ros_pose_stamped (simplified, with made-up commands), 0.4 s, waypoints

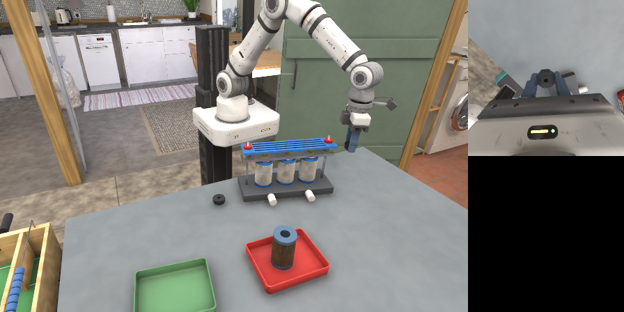R 619 140 129, 0 -1 -100, 83 -56 1, 34. Camera 1187 -577 583, -76 40 -51, 46 89 0
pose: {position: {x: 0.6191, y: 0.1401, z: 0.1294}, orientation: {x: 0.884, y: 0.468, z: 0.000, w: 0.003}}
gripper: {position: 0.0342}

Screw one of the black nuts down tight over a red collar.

pose: {position: {x: 0.6171, y: 0.1097, z: 0.1848}, orientation: {x: 0.599, y: 0.801, z: -0.002, w: 0.001}}
gripper: {position: 0.0000}
